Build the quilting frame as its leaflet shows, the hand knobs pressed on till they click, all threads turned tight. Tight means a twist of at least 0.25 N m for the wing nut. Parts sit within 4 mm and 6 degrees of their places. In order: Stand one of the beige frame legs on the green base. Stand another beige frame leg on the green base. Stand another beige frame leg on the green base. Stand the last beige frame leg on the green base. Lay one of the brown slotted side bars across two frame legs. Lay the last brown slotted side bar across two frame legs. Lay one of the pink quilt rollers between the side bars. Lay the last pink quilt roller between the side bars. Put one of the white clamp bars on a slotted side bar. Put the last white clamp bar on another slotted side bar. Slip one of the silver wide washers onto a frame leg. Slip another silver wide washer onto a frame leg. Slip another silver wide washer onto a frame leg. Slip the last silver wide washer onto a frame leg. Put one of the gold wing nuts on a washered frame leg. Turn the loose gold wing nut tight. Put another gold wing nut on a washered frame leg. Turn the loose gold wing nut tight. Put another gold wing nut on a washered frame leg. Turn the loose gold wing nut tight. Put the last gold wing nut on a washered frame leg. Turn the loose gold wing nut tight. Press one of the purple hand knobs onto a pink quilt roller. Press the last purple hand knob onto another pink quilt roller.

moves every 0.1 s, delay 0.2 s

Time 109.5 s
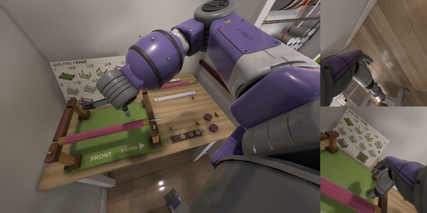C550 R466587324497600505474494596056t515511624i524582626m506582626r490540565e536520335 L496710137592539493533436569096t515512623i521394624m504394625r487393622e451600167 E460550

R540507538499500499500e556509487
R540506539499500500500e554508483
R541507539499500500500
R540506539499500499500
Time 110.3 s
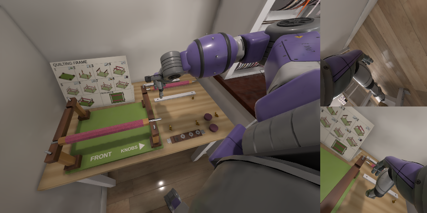C550 R499592355499600501474498596056t515511624i524582626m506582626r490540566e580527323 L496710137592540493533436569096t515512623i521394624m504394625r487393622e451601167 E460550

R528533527
R522542520500501499500
R513546511
R505542505500500500500
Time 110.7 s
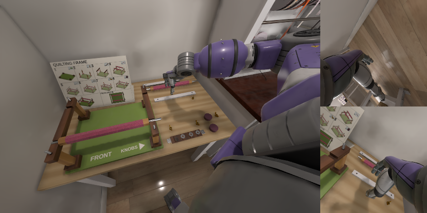C550 R514601369499600500473500596056t515511624i524582626m506582626r490540566e588530318 L496710137592540493533436569096t515512623i521394624m504394625r487393622e451601167 E460550

R501527501
hold
hold
R500500500
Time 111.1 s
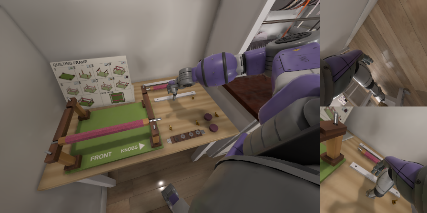C550 R517618372500600499474500596056t515511624i524582626m506582626r490540566e584533321 L496710137592540492533436569096t515512623i521394624m504394625r487393622e451601167 E460550

B501500500
B509496500
B523490500
B537484500
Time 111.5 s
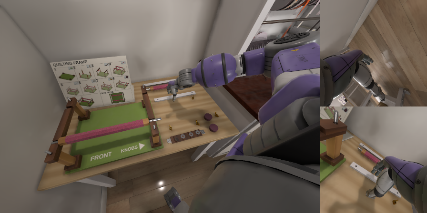C550 R517618372500600500474500596056t515511624i524582626m506582626r490540566e584533321 L496710137592540493533436569096t515512623i521394624m504394625r487393622e451601167 E460550

B547481501
B550479501
B545481500
B533486500
